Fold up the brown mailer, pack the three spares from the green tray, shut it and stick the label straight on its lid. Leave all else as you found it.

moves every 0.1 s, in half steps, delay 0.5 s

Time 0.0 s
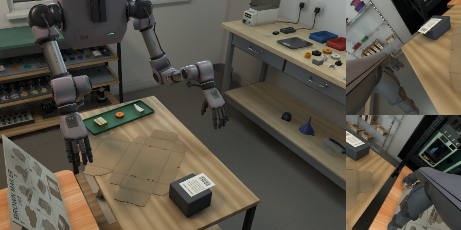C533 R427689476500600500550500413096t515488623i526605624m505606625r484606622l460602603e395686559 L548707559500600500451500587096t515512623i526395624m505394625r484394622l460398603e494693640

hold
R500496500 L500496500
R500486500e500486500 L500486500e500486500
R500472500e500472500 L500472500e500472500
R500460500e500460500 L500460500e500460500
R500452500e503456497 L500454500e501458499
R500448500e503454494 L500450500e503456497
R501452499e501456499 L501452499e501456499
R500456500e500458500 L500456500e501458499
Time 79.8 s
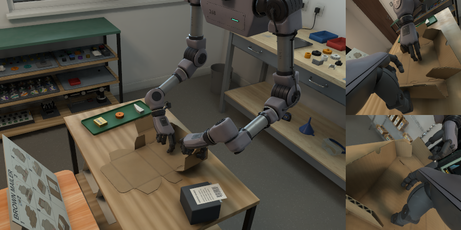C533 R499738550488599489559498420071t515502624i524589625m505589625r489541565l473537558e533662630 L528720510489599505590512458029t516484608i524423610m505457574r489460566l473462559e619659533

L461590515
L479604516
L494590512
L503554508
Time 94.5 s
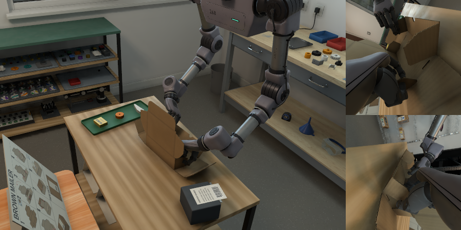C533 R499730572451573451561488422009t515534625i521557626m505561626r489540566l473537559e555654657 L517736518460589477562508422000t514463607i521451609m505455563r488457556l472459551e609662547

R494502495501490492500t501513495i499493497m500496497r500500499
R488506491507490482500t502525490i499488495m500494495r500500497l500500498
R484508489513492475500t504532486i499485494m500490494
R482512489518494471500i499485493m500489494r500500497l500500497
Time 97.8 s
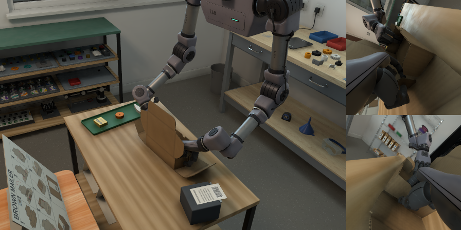C533 R494738567515596474561471426000t514543623i521554626m505555626r488542556l472540550e519662641 L517737519460589477561508421012t515475608i522439609m505456562r488459560l473461554e609662547

L511476512504500495500m500496519
R503520500 L528442524506502491500m500495516
L538422524512504486500m500498503
L537422515518504484500m500501493
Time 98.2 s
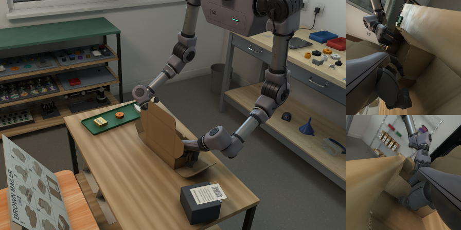C533 R494738567515596474561471426000t514543623i521554626m505555626r488542556l472540550e519662641 L518736519459588477561508421015t515476608i523433609m505458566r489460565l473462559e609662547

L532434503523502480500m500502490
L529448495525502476500
L516474495516502485500m500501497
L506490498508500494500
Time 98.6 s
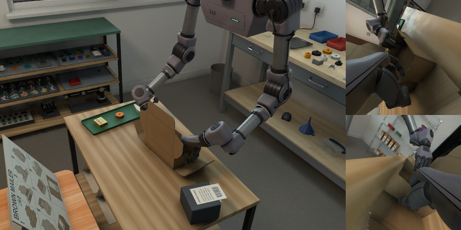C533 R494738566515596474561471426000t514543623i521554626m505555626r488542556l472540550e519662641 L521728522463591480561507421015t516474608i523433609m505454585r489460566l473462559e616661549

hold
hold
hold
hold
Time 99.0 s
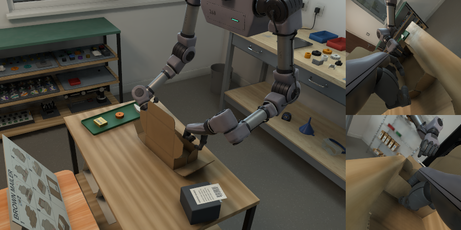C533 R494738566515595474561471426000t514543623i521554626m505555626r488542556l472540550e519662641 L528716523475596493561510421014t516473608i523433609m505456575r489460566l473462559e619660544

L502500499
L500500497
hold
hold
hold
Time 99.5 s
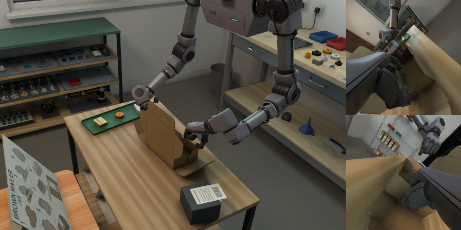C533 R494738566515596474561471426000t514543623i521554626m505555626r488542556l472540550e519662641 L528715523477597496561511422014t516473608i523433609m505456574r489460566l473462559e618660543

Lt500501501i500499502
Lt500507508i501491510m500499511
Lt499520516i502477516m500486535
Lt500529514i503469512m500463546
Lt500530506i502474504m500443536
Li501488499m500454515
Lt500509498i501495498m500473501
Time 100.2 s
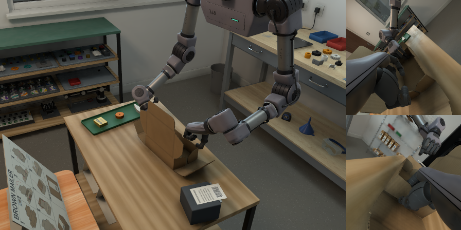C533 R494738566515596474561471426000t514543623i521554626m505555626r488542556l472540550e519662641 L528715523477597496561511421017t515476611i523430614m505457577r489460566l473462559e618660542

Lm500490499
hold
hold
hold
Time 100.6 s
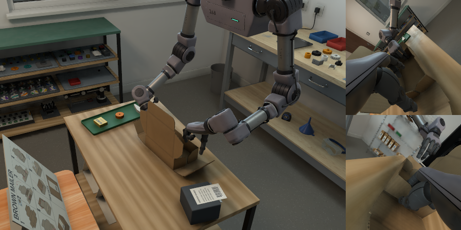C533 R494738566515596474561471426000t514543623i521554626m505555626r488542556l472540550e519662641 L528715523477597496561511422094t515509624i526397625m505403626r489460566l473462559e618660543

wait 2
L513496480503500498500t500494502i500499500m500502500
L525490463506500495500t500490502i500502500m500505500
L530488454508502494500t500488501i499506500m500508500
L529490455508502494500t500488500i499509500m500510500
L528490454506500495500t500491499i499509499m500510500
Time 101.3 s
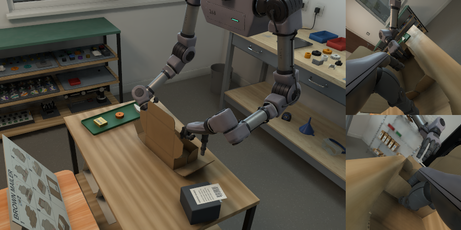C533 R494738566515596474561471426000t514543623i521554626m505555626r488542556l472540550e519662641 L528715523477597496561511422096t515512623i526398626m505393625r489460566l473462559e618660543

L530490457506500495500t500491500i499510500m500511500
L530494457508500494500t500491500i499510500m500511500
L527498457508500494500i499510500m500511500
L530504457506500495500t500496500i499509500m500511500
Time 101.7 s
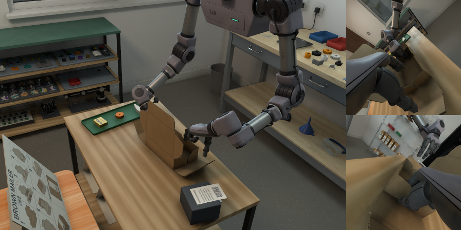C533 R494738566515596474561471426000t514543623i521554626m505555626r488542556l472540550e519662641 L533713516480598501561513422084t515501625i525403626m505400625r489460566l473462559e621658533

L530510460505500496500t500497500i500504500m500505500
L531516459505500496500t500497500i500503500m500504500
L530520460505500496500t500497500
L526526465504500495500i500503500m500502500
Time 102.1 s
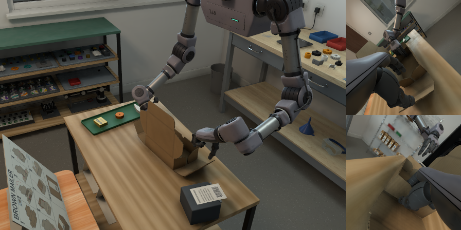C533 R494738566515596474561471426000t514543623i521554626m505555626r488542556l472540550e519662641 L539711507484598507561515422059t515489625i524417626m505414625r489460566l473462559e624655523

L521532471501500494500t500490499i500506499m500506499r500500498l500500498
L515542483498500494500t500499500i500500499m500501500r500500501l500500501
L508548494495500494500t500501500i500498500m500499500r500500501l500500501
L500550503494500495500r500500501l500500501
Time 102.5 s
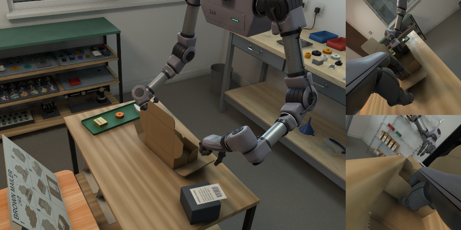C533 R494738566515596474561471426000t514543623i521554626m505555626r488542556l472540550e519662641 L545713499486599510562517423048t515486624i523423626m505422625r489460566l473462559e625654519

L495548506494500495500
L484530522501500502500
L474510535510500507500
L480506530517500512500m500499500
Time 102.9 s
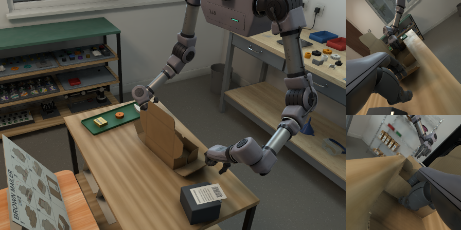C533 R494738566515596474561471426000t514543623i521554626m505555626r488542556l472540550e519662641 L549721493490599512562515423039t515480624i523426625m505426625r489460566l473462559e621654516

L490508513521500517500
L496510505522500519500
L495508506521500517500m500499500
L494500512519500515500
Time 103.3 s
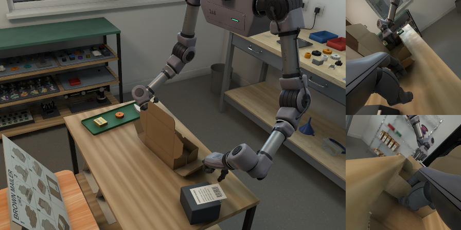C533 R494738566515596474561471426000t514543623i521554626m505555626r488542556l472540550e519662641 L547729496491599511562514423044t515483624i523424625m505425625r489460566l473462560e616656519

L489492516515500513500
L487488520514500512500
L484486522517500512500
L477484530517500512500m500499501
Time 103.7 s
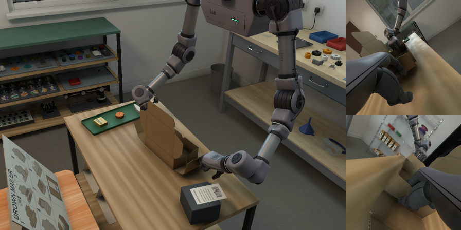C533 R494738566515596474561471426000t514543623i521554626m505555626r488542556l472540550e519662641 L544731500479594526559533427044t515483624i523424625m505424625r489460566l473462560e611657517

L472486539514500512500
L467490543509500508500
L467494543506500505500m500499500
L467496543i500499500
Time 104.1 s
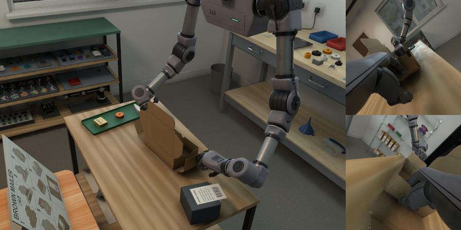C533 R494738566515595474561471426000t514543623i521554626m505555626r488542556l472540550e519662641 L541728504469588537555548432044t515483624i523424625m505424625r489460566l473462560e608657518

L468498544504500502500i500498500
L470498543
L470498540
L470500540496500498500
